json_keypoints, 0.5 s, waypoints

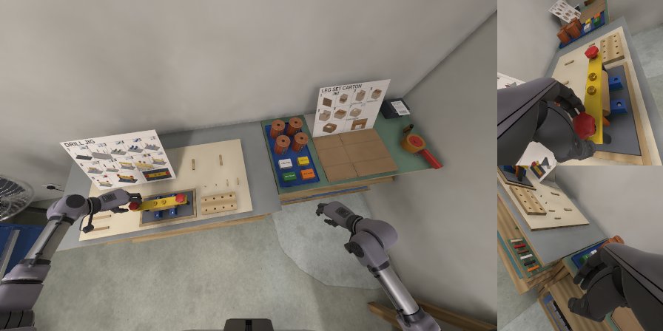R 310 -319 188, 0 0 -100, 82 57 0, 22, tips 15 29 124, 22 66 126, 5 65 125, -11 40 66, -27 38 60. L 363 533 155, -2 1 -100, -64 77 2, 46, tips 14 -16 125, 23 -77 125, 5 -77 125, -11 -41 64, -27 -38 58. Base. Head 0 66. Camera 220 0 928, 41 0 -91, 0 -100 0
{"right": {"points": [310.0, -319.3, 307.5, 292.6, -331.2, 187.5, 326.9, -307.2, 187.5], "thumb": [14.9, 28.7, 124.1], "index": [22.1, 65.9, 125.5], "middle": [5.0, 65.1, 125.3], "ring": [-11.3, 40.3, 66.1], "little": [-27.1, 37.7, 59.5]}, "left": {"points": [364.7, 531.2, 274.7, 341.8, 558.4, 155.4, 383.8, 507.6, 154.0], "thumb": [14.5, -16.1, 124.6], "index": [23.2, -77.4, 125.1], "middle": [5.0, -76.7, 125.2], "ring": [-11.4, -41.1, 64.4], "little": [-27.1, -37.9, 58.1]}, "base": [0.0, 0.0, 0.000], "head": [0.000, 1.149]}

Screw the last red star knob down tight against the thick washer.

{"right": {"points": [310.0, -319.4, 307.6, 293.0, -331.4, 187.6, 326.9, -307.6, 187.5], "thumb": [15.0, 29.4, 124.1], "index": [22.6, 66.7, 125.3], "middle": [5.0, 65.0, 125.1], "ring": [-11.4, 40.3, 65.8], "little": [-27.3, 37.5, 58.9]}, "left": {"points": [364.9, 530.8, 275.3, 332.3, 535.7, 155.5, 396.5, 526.2, 155.2], "thumb": [15.5, -17.1, 124.5], "index": [23.2, -76.3, 125.1], "middle": [5.0, -76.3, 125.1], "ring": [-11.5, -40.4, 65.9], "little": [-27.3, -37.6, 59.7]}, "base": [0.0, 0.1, 0.000]}
